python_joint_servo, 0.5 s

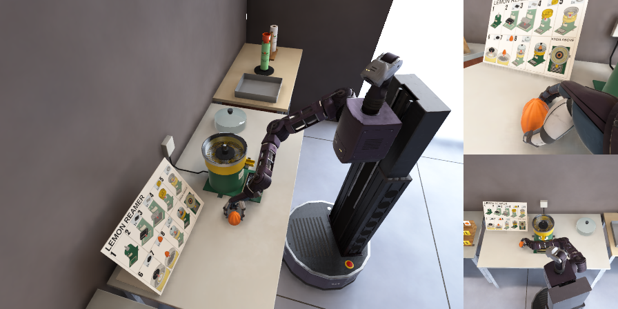R joints 60 7 -92 75 11 -49 127, 568 148 761, 18 61 -77, 96 -28 0, 52, tips 13 5 104, 20 68 105, 5 70 105, -8 34 56, -18 33 50. Torso joints 611. Base. Camera 600 804 1823, -3 -70 -72, -100 6 -2
arm.servo_j([1.040, 0.126, -1.614, 1.309, 0.191, -0.855, 2.219])
arm.gripper.move(0.052)
arm.move_thumb(0.013, 0.005, 0.104)
arm.move_index(0.020, 0.068, 0.105)
arm.move_middle(0.005, 0.070, 0.105)
arm.move_ring(-0.008, 0.034, 0.056)
arm.move_little(-0.018, 0.033, 0.050)
torso.move(0.611)
base.move(0.000, 0.000, 0.000)

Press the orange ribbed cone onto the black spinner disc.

arm.servo_j([1.057, 0.137, -1.606, 1.342, 0.213, -0.879, 2.207])
arm.gripper.move(0.033)
arm.move_thumb(0.014, 0.031, 0.101)
arm.move_index(0.019, 0.057, 0.103)
arm.move_middle(0.005, 0.056, 0.102)
arm.move_ring(-0.008, 0.034, 0.052)
arm.move_little(-0.017, 0.033, 0.047)
